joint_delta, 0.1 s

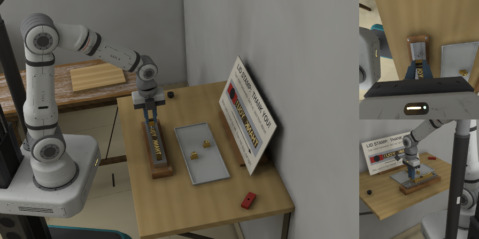R joints -31 5 126 0 49 102, 382 190 91, 0 0 -100, 95 32 0, 17. Torso joints 413. Camera 725 -1154 1242, -13 75 -64, 99 13 -5

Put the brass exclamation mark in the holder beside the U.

R501513511500477499483
